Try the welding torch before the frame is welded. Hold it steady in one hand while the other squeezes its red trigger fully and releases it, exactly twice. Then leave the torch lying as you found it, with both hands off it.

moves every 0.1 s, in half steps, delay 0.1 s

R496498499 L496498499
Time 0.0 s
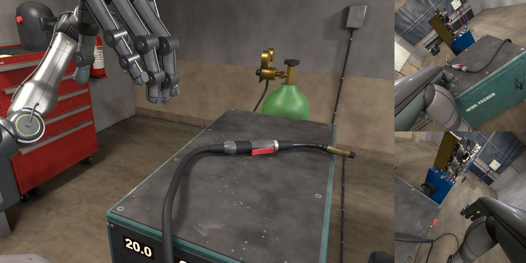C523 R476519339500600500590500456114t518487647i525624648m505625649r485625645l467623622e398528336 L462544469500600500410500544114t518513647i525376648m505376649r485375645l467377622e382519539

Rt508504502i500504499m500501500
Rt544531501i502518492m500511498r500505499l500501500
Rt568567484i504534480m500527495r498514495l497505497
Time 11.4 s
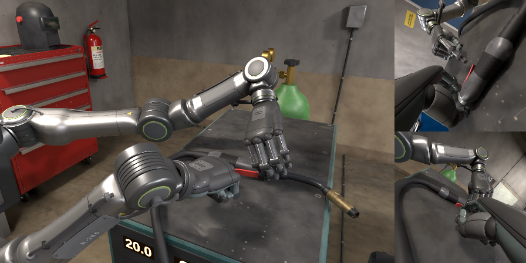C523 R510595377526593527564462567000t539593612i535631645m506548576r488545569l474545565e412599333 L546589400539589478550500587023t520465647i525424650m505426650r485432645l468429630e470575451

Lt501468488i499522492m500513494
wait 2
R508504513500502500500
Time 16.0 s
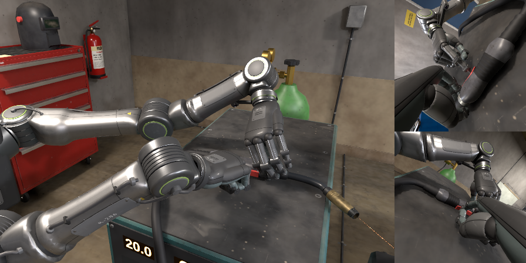C523 R518597386526593527565462566000t539593612i533625647m506548576r488545569l474545565e413591340 L546589401539589478549500587023t518466648i524425649m504426649r485432645l468429630e470576451

R477496473i504513495
R472494462i504512494
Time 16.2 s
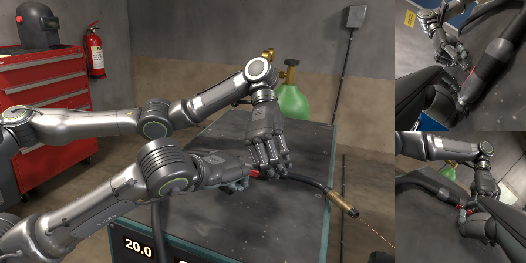C523 R517597385526593527565462566000t539593612i534630645m506548576r488545569l474545565e413592340 L546589401539589478549500587023t518466648i524424649m504426649r485432645l468429630e470575451

R471496458i503509495 L491494497
R476496463i502506497
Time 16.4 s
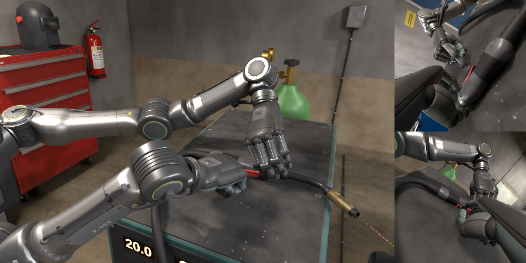C523 R515597382527593527565462566000t539593612i536637642m506548576r488545569l474545565e412595337 L546589400539589478549500587023t518466647i524424649m504426649r485432645l468429630e470575451

R481498473i498496502 L495492505498500498500
R487498484i497492504 L499484516497496492500
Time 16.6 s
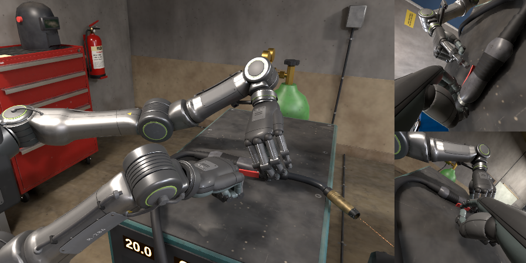C523 R512597378527593527565462566000t539593612i537639641m506548576r488545569l474545565e412598334 L546589400539589477549500587023t518466647i524424649m504426649r485432645l468429630e470576451

Ri497492504 L505478530494490489500
L511478543496484488500
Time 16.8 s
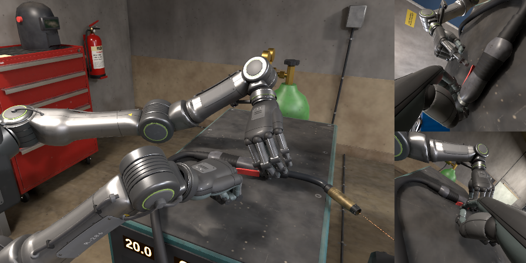C523 R512597378526593527565462566000t539593612i535633644m506548576r488545569l474545565e412599334 L547588402543587478547500588023t518465647i524424649m504426649r485432645l468429630e470579454

L517484554497478492500
Ri500499500 L520490562497474496500
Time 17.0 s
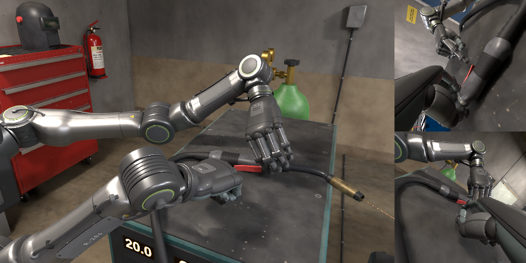C523 R512597378526593527565462566000t539593612i534631644m506548576r488545569l474545565e412599334 L549586407547586480541500591023t519465647i524424649m504426649r485432645l468429630e470581458

L523492567500470498500t497469489
L525492571500470498500
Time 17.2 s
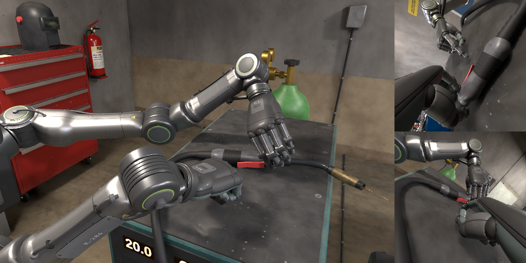C523 R512597378526593527565463566000t539593612i534631644m506548576r488545569l474545565e412599334 L551586411548586482534500594023t519465647i524424649m504426649r485432645l468429630e471582460

L524492573500468500500
L524494573500470500500
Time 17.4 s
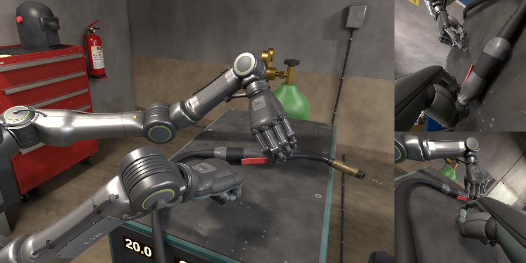C523 R512597378526593527565463566000t539593612i534631644m506548576r488545569l474545565e412599334 L554586418550586488525500597023t519465648i524424649m504426649r485432645l468429630e470583464

L521494570500470500500
L518498564500474502500
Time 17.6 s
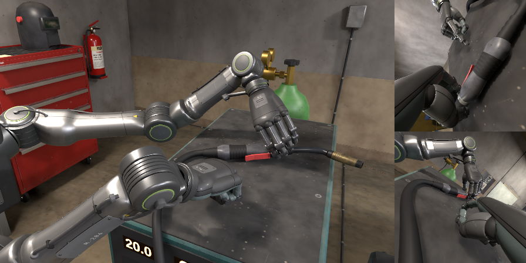C523 R512597378526593527565463566000t539593612i534631644m506548576r488545569l474545565e412599334 L557586426551586494512500599023t519465648i524424649m504426649r485432645l468429630e470584470

L515500556501478504500t495469489i500523491
L511508545502482510500
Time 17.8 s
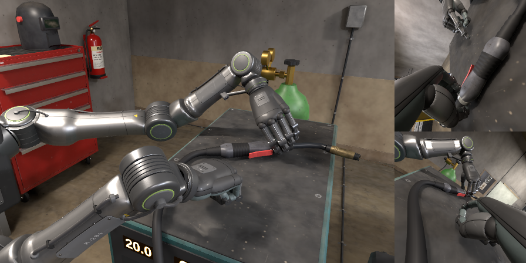C523 R512597378526593527565463566000t539593612i534631644m506548576r488545569l474545565e412599334 L559587431550586498505500600023t519465648i524423649m504426649r485432645l468429630e470584472

L507510533500486512500
L503506518
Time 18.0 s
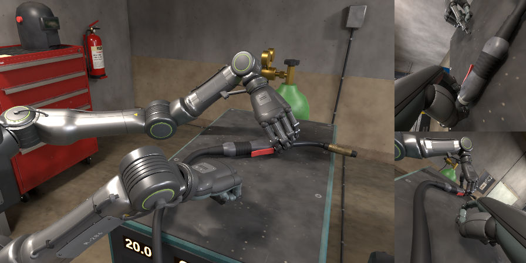C523 R512597378526593527565463566000t539593612i534631644m506548576r488545569l474545565e412599334 L560588435547588500499500600023t519465648i524423649m504426649r485432645l468429630e470583473

hold
hold
